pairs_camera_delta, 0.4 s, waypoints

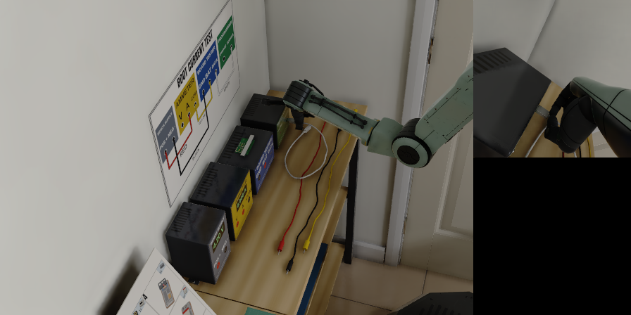R 201 -106 2025, 6 66 75, 32 -72 62, 0, tips 22 46 129, 25 63 131, 8 54 76, -13 52 67. Base. Camera 1389, -8 -71 -70

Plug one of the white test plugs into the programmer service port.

position x=-12 y=-3 z=+2 rotation rx=+0.0 ry=-0.1 rz=+0.0 grip=+1 thumb thumb_x=+4 thumb_y=+23 thumb_z=-15 index index_x=+5 index_y=-21 index_z=-16 middle middle_x=+0 middle_y=+0 middle_z=+0 ring ring_x=+0 ring_y=-1 ring_z=+1 | base forward=+0 left=+0 turn_left=+0.0
